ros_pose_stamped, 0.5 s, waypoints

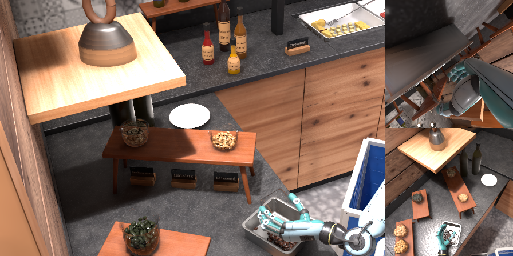R 514 -417 125, -66 -74 13, 68 -66 -31, 83, tips 18 7 148, 25 109 149, 5 105 149, -15 102 145, -33 104 130. Camera 1592 -116 1275, -71 -37 -60, -42 91 -7
pose: {position: {x: 0.5137, y: -0.4174, z: 0.1246}, orientation: {x: 0.550, y: 0.361, z: -0.727, w: 0.195}}
gripper: {position: 0.0826}
thumb: {thumb_x: 0.0181, thumb_y: 0.0068, thumb_z: 0.1483}
index: {index_x: 0.0252, index_y: 0.1091, index_z: 0.1492}
middle: {middle_x: 0.0050, middle_y: 0.1054, middle_z: 0.1494}
ring: {ring_x: -0.0146, ring_y: 0.1018, ring_z: 0.1446}
little: {little_x: -0.0327, little_y: 0.1040, little_z: 0.1301}

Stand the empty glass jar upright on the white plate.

pose: {position: {x: 0.4415, y: -0.4418, z: 0.2180}, orientation: {x: 0.742, y: 0.313, z: -0.553, w: 0.213}}
gripper: {position: 0.0683}
thumb: {thumb_x: 0.0185, thumb_y: 0.0378, thumb_z: 0.1453}
index: {index_x: 0.0242, index_y: 0.0908, index_z: 0.1493}
middle: {middle_x: 0.0048, middle_y: 0.0938, middle_z: 0.1481}
ring: {ring_x: -0.0146, ring_y: 0.1016, ring_z: 0.1446}
